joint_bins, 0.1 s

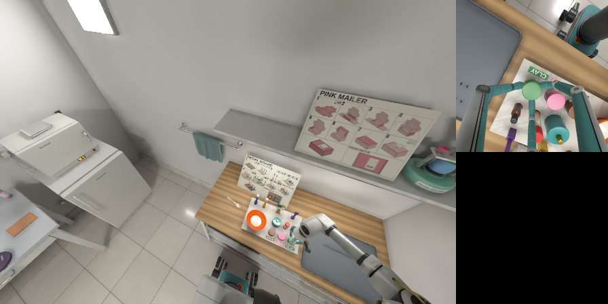R joints 74 65 -98 108 -104 71 141, 416 -278 57, 0 0 -100, 9 100 0, 39, tips 0 -26 199, 22 13 199, -23 13 199. Torso joints 441. Base. Camera 53 18 1165, 62 25 -74, 36 -93 -1

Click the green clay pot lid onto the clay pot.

128 128 128 128 128 127 128 35 128 128 128 128 128 128 128 128 128 128 128 128 128
